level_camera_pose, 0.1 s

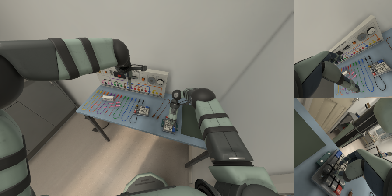R 181 637 359, -1 100 0, -30 0 -95, 13, tips 13 21 104, 13 56 105, 5 36 58, -8 35 51. L -93 325 428, 0 100 0, 13 0 -99, 81, tips 13 10 103, 18 -89 104, 3 -89 105, -11 -90 102. Base. Camera 685, 0 73 68, 100 0 0
R545659340499600500470500405013t500500500i500500500m500500500r500500500 L477581357500600500513500401081t500500500i500500500m500500500r500500500 B500500500

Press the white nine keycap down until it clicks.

R546659341500600504470504405014t500499500i499501500m500500502r500499503
